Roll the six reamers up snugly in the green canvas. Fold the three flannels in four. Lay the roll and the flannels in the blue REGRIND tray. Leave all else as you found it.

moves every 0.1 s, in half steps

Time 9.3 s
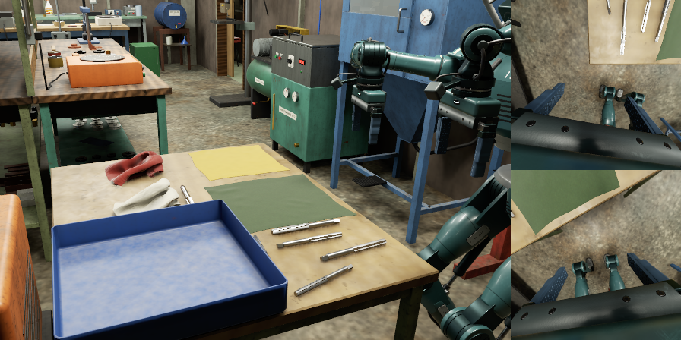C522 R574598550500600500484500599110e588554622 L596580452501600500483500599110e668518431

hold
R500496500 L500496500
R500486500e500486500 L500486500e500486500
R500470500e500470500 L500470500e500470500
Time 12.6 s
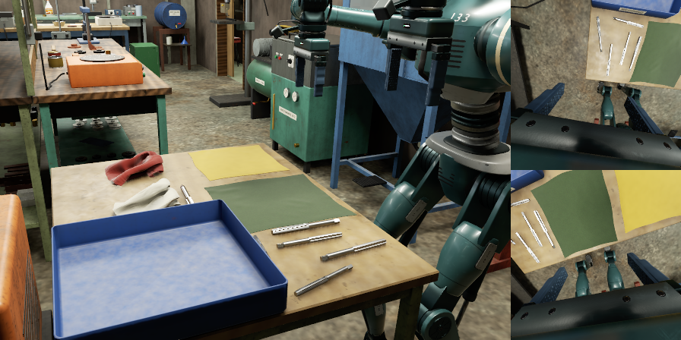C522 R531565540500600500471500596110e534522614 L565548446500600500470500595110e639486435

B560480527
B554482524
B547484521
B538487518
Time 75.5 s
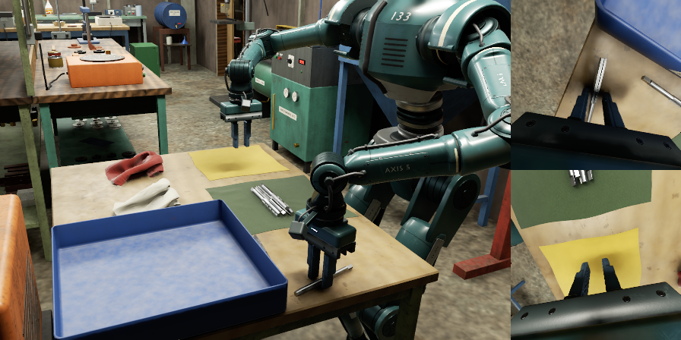C522 R491613570500600500408500461024e507549642 L533632431500600500439500579021e605559426

hold
hold
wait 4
L500498500
L503492501
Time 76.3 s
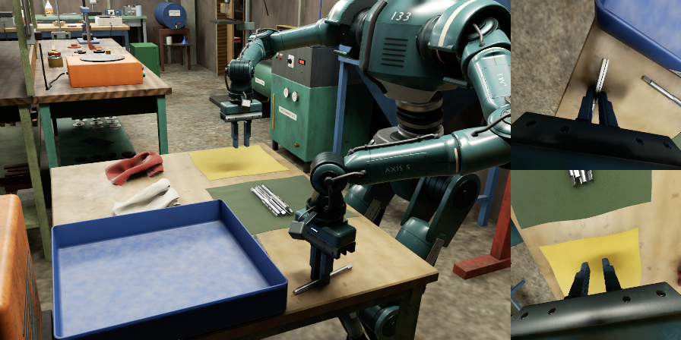C522 R491613570500600500408500461024e507549642 L533632431500600500439500580011e605559426

L503478501
L504466503
L504456507
L505452511499504498500
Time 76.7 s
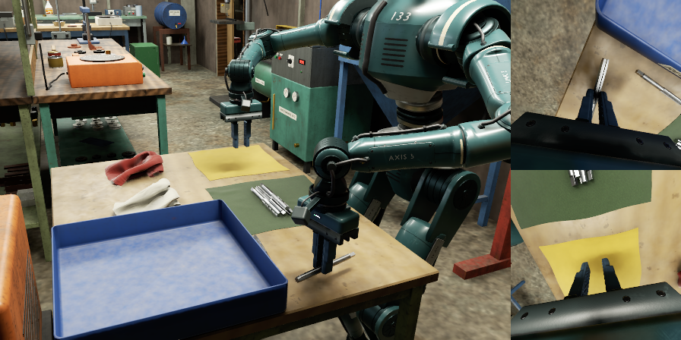C522 R491613570500600500408500461024e507549642 L534625432500600500440500580011e607556425

L500458522499512498500
L493470535500518500500
L488484547500526500500
L486494556500534500500
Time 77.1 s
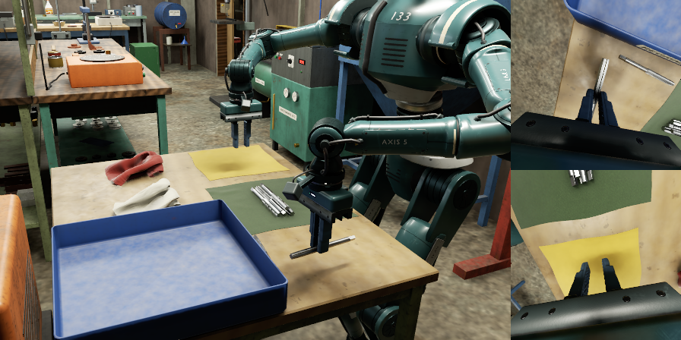C522 R491613570500600500408500461024e507549642 L532619440500600500453500588011e605555425

L483498560500536500500
L482498563502538499500
L482500563502538499500
L482500563500538500500e463504512
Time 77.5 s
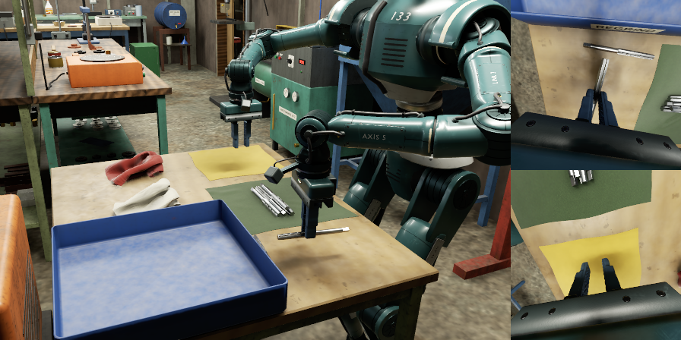C522 R491613570500600500408500461024e507549642 L529619452501600500476500597011e599558427

L482498563500536500500
L482498563500536500500
L482500563500538500500
L482500563500538500500
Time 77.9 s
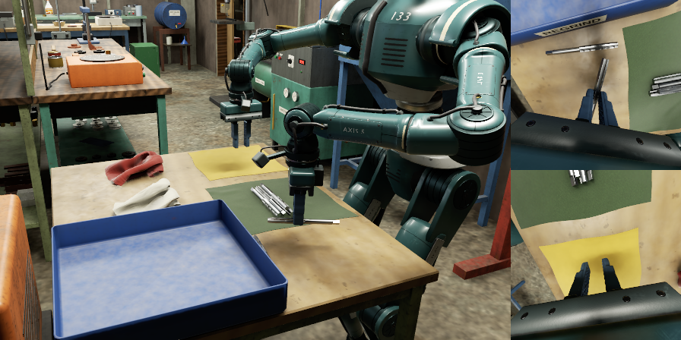C522 R491613570500600500408500461024e507549642 L525619465500600500503500600011e590559431

L482498563500536500500
L483498560500536500500
L483498560500536500500
L482498563500538500500
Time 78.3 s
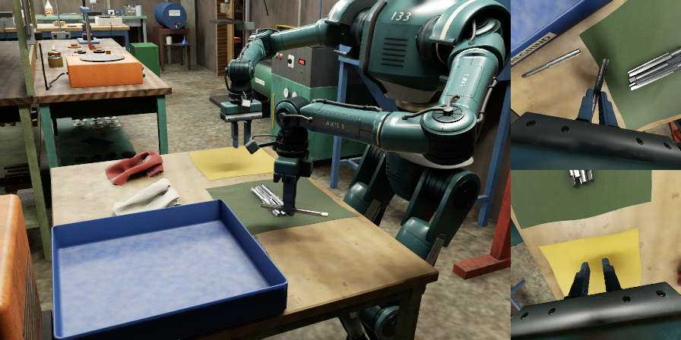C522 R491613570500600500408500461024e507549642 L521619478500600500530500595011e582561436

L482500563500538500500
L482500563500536500500
L482498563500536500500
L482498563500536500500
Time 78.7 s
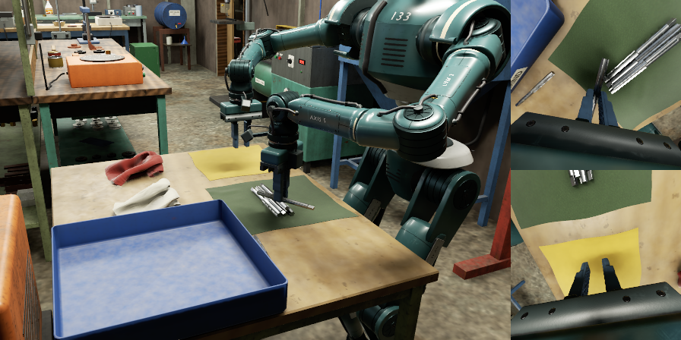C522 R491613570500600500408500461024e507549642 L517619491501600499555500583011e572562442

L484498562500538500500e459494534
L484498562500538500500
L481498561503536501500
L482500563502536499500
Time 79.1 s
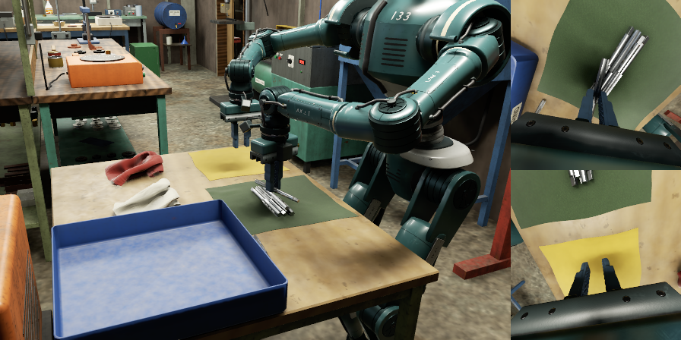C522 R491613570500600500408500461024e507549642 L513619506501600500578499562011e564562450

L484500562500536500500
L485500559500534500500
L488508547501528502500
L490516534501522502500
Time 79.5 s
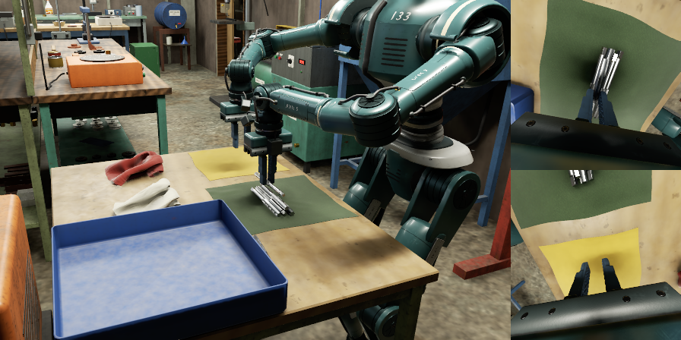C522 R491613570500600500408500461024e507549642 L509621517500600500590500543011e557562459

L495524521500512500500
L497524508500504500500
L499518503500502500500
L500508500
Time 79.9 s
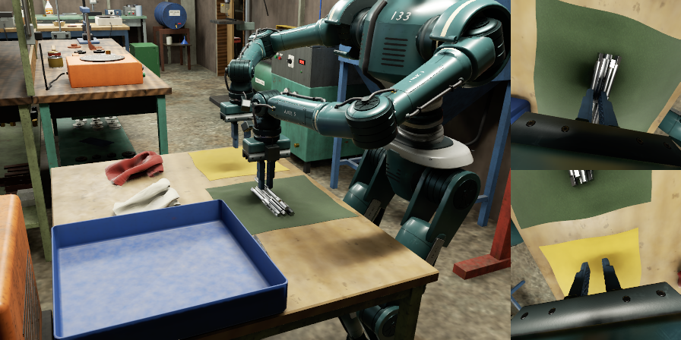C522 R491613570500600500408500461024e507549642 L509625519501600500592500539011e556564462

L500502500
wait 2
L502500499
L502502499
L500504500
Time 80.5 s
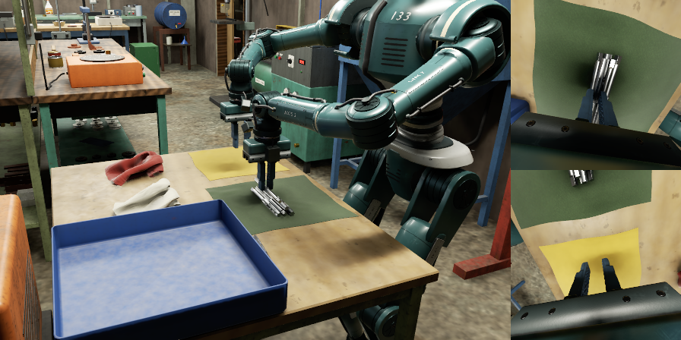C522 R491613570500600500408500461024e507549642 L509625519500600500592500539011e556564462

L500506500
L500506500
L500506500
L500504500
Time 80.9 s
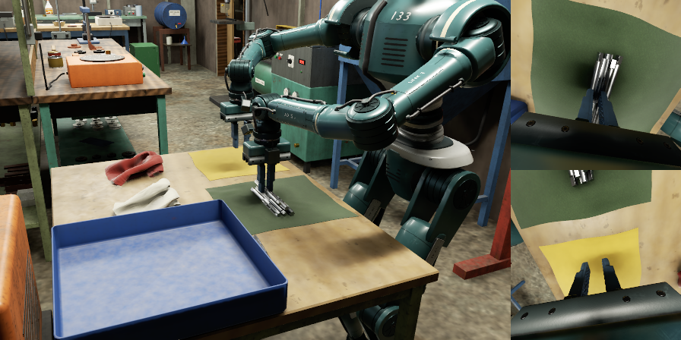C522 R491613570500600500408500461024e507549642 L509627519501600500592499539011e556564462

L500504500
hold
hold
hold
L500500500500500500510
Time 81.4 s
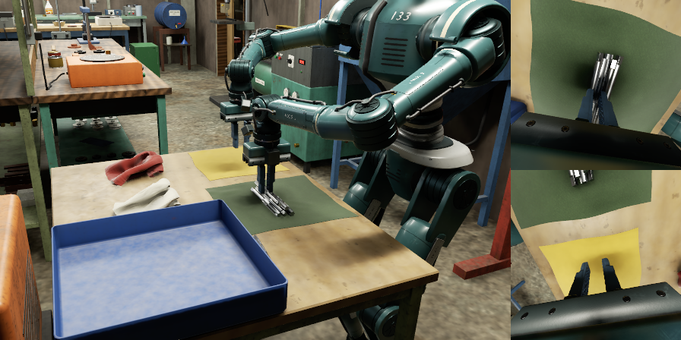C522 R491613570500600500408500461024e507549642 L509627519501600500592500539011e557565463

L500500500500500500504
hold
hold
hold
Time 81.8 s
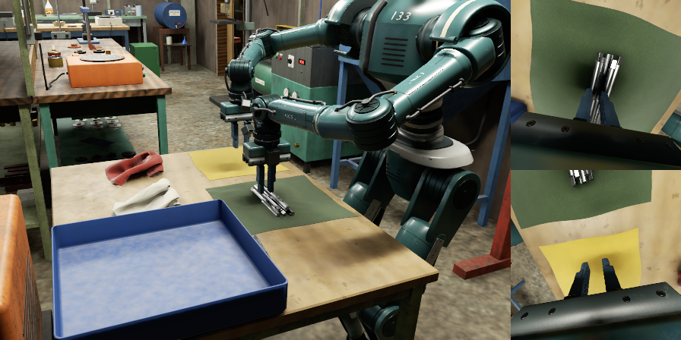C522 R491613570500600500408500461024e507549642 L509627519501600500592500539015e557565463

hold
hold
hold
hold
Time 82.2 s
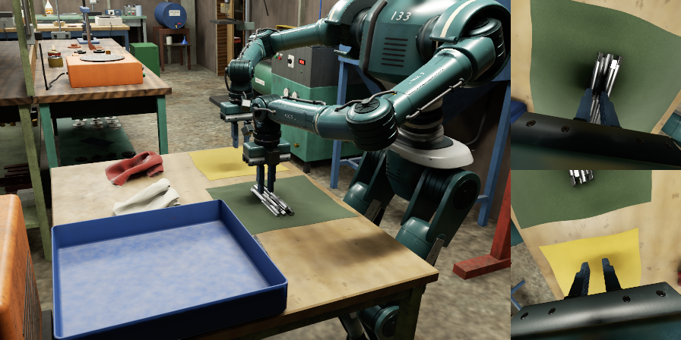C522 R491613570500600500408500461024e507549642 L509627519501600500592500539015e557565463

L500498500
L500494500
L502482499
L501474497
